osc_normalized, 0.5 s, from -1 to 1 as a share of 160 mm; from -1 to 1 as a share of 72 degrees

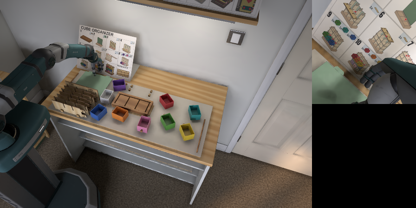R 67 722 58, -1 -22 -98, 3 98 -22, 45, tips 15 17 124, 21 77 125, 4 77 125. Base. Camera 775 -276 1108, -17 62 -76, 95 30 3

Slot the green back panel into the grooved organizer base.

[-0.001, -0.031, -0.110, 0.002, -0.003, 0.008, 0.07, 0.000, 0.000, 0.000, 0.000, 0.000, 0.000, 0.000, 0.000, 0.000, 0.000, 0.000, 0.000]
